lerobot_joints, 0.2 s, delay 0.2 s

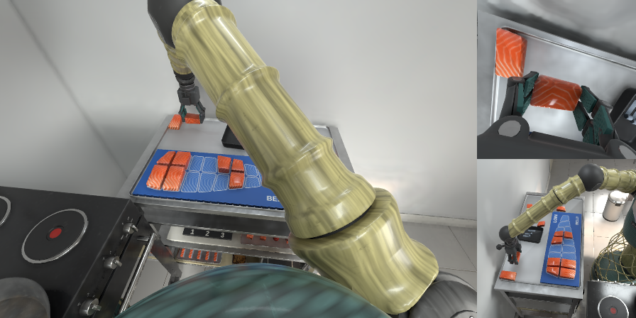R joints 121 -14 -12 68 21 -55 23, 938 -143 73, 1 0 -100, -49 -87 0, 73. Torso joints 628. Base. Head -23 46. Camera 125 -32 617, 64 -27 -72, -39 -92 0
{"j1.pos": 121.4, "j2.pos": -13.6, "j3.pos": -11.6, "j4.pos": 68.3, "j5.pos": 20.6, "j6.pos": -54.7, "j7.pos": 23.0, "grip.pos": 65, "t1.pos": 627.7, "forward.pos": 0.0, "left.pos": 0.0, "turn_left.pos": 0.0, "pan.pos": -22.8, "tilt.pos": 46.2}

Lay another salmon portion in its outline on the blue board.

{"j1.pos": 132.6, "j2.pos": -10.9, "j3.pos": -0.6, "j4.pos": 87.7, "j5.pos": 10.5, "j6.pos": -44.7, "j7.pos": -8.4, "grip.pos": 63, "t1.pos": 627.6, "forward.pos": 0.2, "left.pos": 0.0, "turn_left.pos": 0.0, "pan.pos": -22.9, "tilt.pos": 46.2}
